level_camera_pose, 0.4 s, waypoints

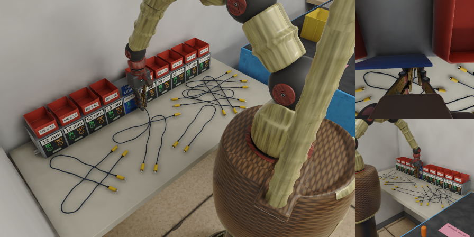R -177 831 1005, 0 100 0, 74 0 67, 11. Base. Camera 883, -1 68 74, 100 2 0
R456708501500600500574500567011 B500500500

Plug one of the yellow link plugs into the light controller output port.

R454707502501600499573500569000
